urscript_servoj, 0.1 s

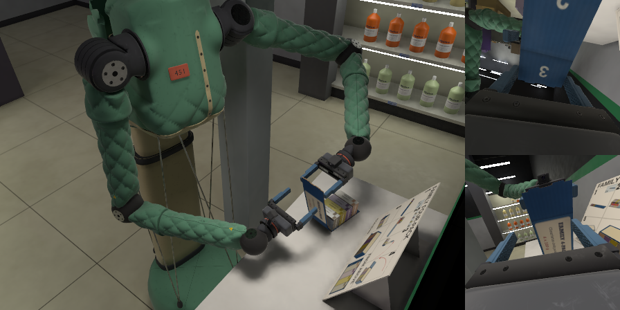R joints -3 6 -23 105 -76 62 -85, 547 120 1025, 4 98 21, 100 -4 0, 110. L joints 40 64 -70 116 143 -40 -94, 571 159 1086, -6 -97 -25, 100 -6 0, 91. Torso joints 923. Base. Camera 1107 -620 1937, -61 50 -62, 66 75 -4
servoj([-0.0494, 0.1116, -0.4036, 1.8371, -1.3310, 1.0802, -1.4913]) # right
rq_move(0) # right
servoj([0.6973, 1.1177, -1.2136, 2.0247, 2.4979, -0.7031, -1.6387]) # left
rq_move(45) # left
set_torso([0.923])
set_base([0.000, 0.000, 0.0000])

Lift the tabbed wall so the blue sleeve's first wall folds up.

servoj([-0.0097, 0.0903, -0.4149, 1.7963, -1.3430, 1.0686, -1.4867]) # right
servoj([0.5844, 1.1280, -1.0983, 1.9946, 2.6206, -0.7719, -1.7603]) # left
rq_move(64) # left
set_base([0.000, 0.000, 0.0004])
